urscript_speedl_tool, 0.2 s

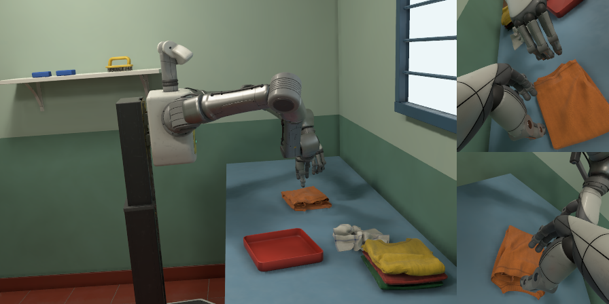R 266 547 1800, 0 99 16, 6 -16 98, 55, tips 13 15 134, 25 86 135, 6 87 135, -12 87 132. L 336 538 1946, 0 99 17, -30 -16 94, 55, tips 13 -15 134, 25 -86 135, 7 -86 135, -11 -87 131. Base. Camera 1482, -2 22 98, 100 7 0

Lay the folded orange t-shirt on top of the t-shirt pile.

speedl(in_tool([-0.029, 0.004, -0.009, 0.18, -0.02, 0.04]), a=5) # right
rq_move(118) # right
set_thumb([0.000, 0.000, 0.000]) # right
set_index([0.000, 0.000, 0.000]) # right
set_middle([0.000, 0.000, 0.000]) # right
set_ring([0.000, 0.000, 0.000]) # right
speedl(in_tool([0.002, 0.153, 0.012, 0.22, 0.09, -0.03]), a=5) # left
rq_move(120) # left
set_thumb([0.000, 0.000, 0.000]) # left
set_index([0.000, 0.000, 0.000]) # left
set_middle([0.000, 0.000, 0.000]) # left
set_ring([0.000, 0.000, 0.000]) # left
set_base([0.000, 0.000, 0.00])
